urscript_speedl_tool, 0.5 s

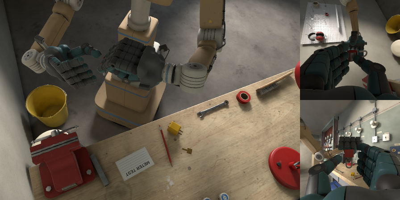R -134 582 471, 86 -43 -28, -31 0 -95, 50, tips 0 -40 180, 43 36 184, 14 36 184, -14 36 184, -43 36 184. L -55 546 446, -92 24 31, 23 97 -8, 12, tips 0 24 180, 43 -14 183, 14 -14 183, -14 -14 183, -43 -14 183. Camera 1707, 11 86 50, 99 -13 0

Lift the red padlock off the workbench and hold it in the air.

speedl(in_tool([-0.008, -0.007, 0.077, 0.00, -0.04, 0.01]), a=5) # right
rq_move(173) # right
set_thumb([0.000, 0.000, 0.000]) # right
set_index([0.000, 0.000, 0.000]) # right
set_middle([0.000, 0.000, 0.000]) # right
set_ring([0.000, 0.000, 0.000]) # right
set_little([0.000, 0.000, 0.000]) # right
speedl(in_tool([0.000, 0.000, 0.000, 0.00, 0.00, 0.00]), a=5) # left
rq_move(255) # left
set_thumb([0.000, 0.000, 0.000]) # left
set_index([0.000, 0.000, 0.000]) # left
set_middle([0.000, 0.000, 0.000]) # left
set_ring([0.000, 0.000, 0.000]) # left
set_little([0.000, 0.000, 0.000]) # left
